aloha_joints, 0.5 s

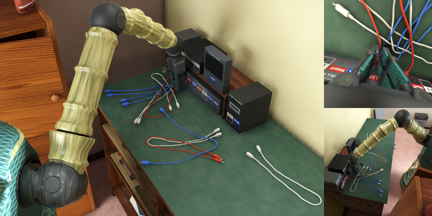R joints 133 8 -20 82 7 -45 31, 849 -506 867, 8 -11 -99, 81 59 0, 10. Torso joints 495. Base. Camera -583 -614 1862, 78 11 -62, 11 -99 -3
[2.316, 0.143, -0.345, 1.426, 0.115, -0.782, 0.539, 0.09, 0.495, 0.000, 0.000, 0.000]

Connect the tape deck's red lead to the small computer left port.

[2.308, 0.149, -0.346, 1.409, 0.114, -0.789, 0.536, 0.00, 0.495, 0.000, 0.000, 0.000]
